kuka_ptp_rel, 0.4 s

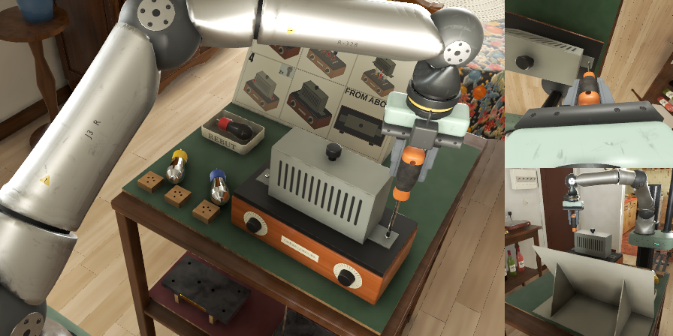R joints -6 53 -70 74 49 85 103, 560 -301 262, 0 0 -100, 30 -95 0, 31. Torso joints 524. Camera -85 -407 794, 64 38 -67, 54 -84 3

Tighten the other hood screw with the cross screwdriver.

PTP_REL {A1 -0.17, A2 0.47, A3 -1.96, A4 -0.96, A5 1.03, A6 1.87, A7 12.12}
GRIP(21.8)
